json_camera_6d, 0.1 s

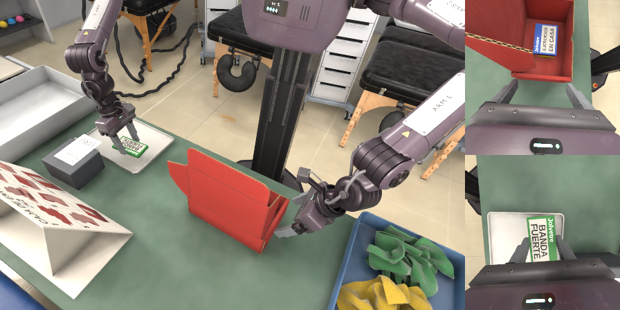R -330 -34 923, 18 75 64, -41 64 -65, 54. L 142 153 723, -48 39 79, 52 -60 61, 100. Base. Camera 1508, 6 -69 -72
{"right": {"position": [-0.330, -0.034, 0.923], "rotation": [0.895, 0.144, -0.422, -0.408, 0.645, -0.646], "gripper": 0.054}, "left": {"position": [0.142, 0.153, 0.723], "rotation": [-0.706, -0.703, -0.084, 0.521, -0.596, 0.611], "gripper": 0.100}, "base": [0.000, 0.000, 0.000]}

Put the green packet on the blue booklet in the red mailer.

{"right": {"position": [-0.318, -0.040, 0.907], "rotation": [0.895, 0.145, -0.422, -0.409, 0.645, -0.646], "gripper": 0.043}, "left": {"position": [0.142, 0.152, 0.723], "rotation": [-0.705, -0.704, -0.085, 0.521, -0.596, 0.611], "gripper": 0.100}, "base": [0.000, 0.000, 0.000]}
